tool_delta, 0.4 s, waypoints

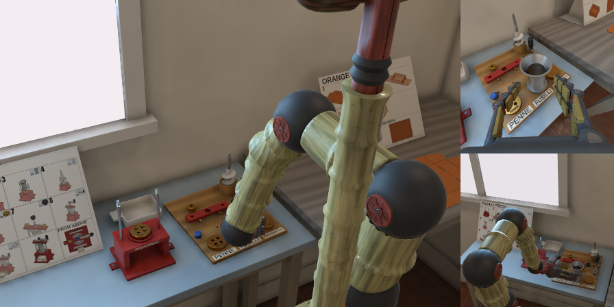R 72 1027 1201, 10 61 79, 99 -1 -12, 78. Camera 1118, 2 55 83, 100 -3 0

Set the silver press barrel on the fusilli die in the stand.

R503498555500501501500
